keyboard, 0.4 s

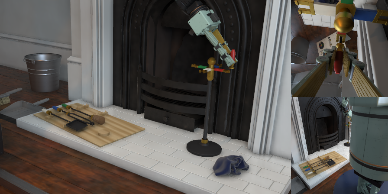R 378 291 1514, 55 74 -39, 59 -2 81, 20. Base. Camera 794, 1 30 95, 100 -3 0

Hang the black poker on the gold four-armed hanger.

> a13 f9 w9 x9
